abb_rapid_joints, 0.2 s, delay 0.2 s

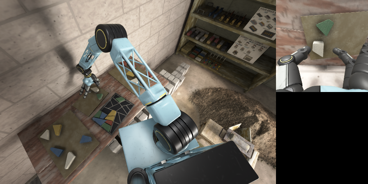R joints -16 65 22 81 -24 39 -78, 720 397 98, -5 6 -100, -55 83 8, 73, tips 0 -49 176, 30 125 157, 0 47 178, -30 122 159. Torso joints 748. Base. Camera 5 183 1024, 49 -17 -85, -32 -95 0
MoveAbsJ [-15.9,65.0,21.6,80.8,-24.3,39.2,-78.5], vmax, fine, tool0;
g_MoveTo 72.6;
Set_thumb [0.0,-49.2,175.7];
Set_index [30.3,124.6,157.1];
Set_middle [0.0,46.7,178.0];
Set_ring [-30.3,122.4,159.1];
Set_torso [748.2];
Set_base [0.0,0.0,0.0];

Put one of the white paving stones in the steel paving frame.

MoveAbsJ [-17.7,67.1,19.7,76.5,-24.8,40.4,-76.8], vmax, fine, tool0;
g_MoveTo 73.3;
Set_thumb [0.0,-49.6,175.7];
Set_index [30.3,124.6,157.2];
Set_ring [-30.3,125.7,155.9];
